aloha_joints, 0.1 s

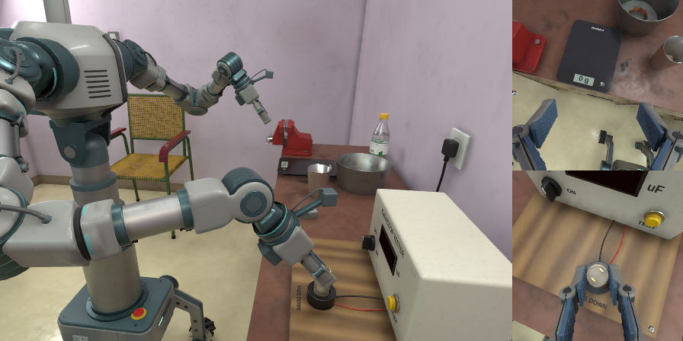R joints 45 49 -44 90 -123 57 5, 632 -309 82, 58 23 -78, 39 -92 1, 27. L joints 33 52 -20 132 -139 103 52, 476 319 209, 56 11 -82, 19 -98 0, 96. Torso joints 336. Camera 569 -765 459, -11 92 -38, 99 12 0
[0.574, 0.908, -0.345, 2.303, -2.421, 1.804, 0.905, 1.00, 0.786, 0.863, -0.764, 1.570, -2.143, 0.988, 0.080, 0.28, 0.336]

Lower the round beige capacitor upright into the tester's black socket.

[0.573, 0.908, -0.344, 2.303, -2.421, 1.803, 0.905, 1.00, 0.770, 0.855, -0.769, 1.553, -2.152, 0.964, 0.073, 0.18, 0.336]
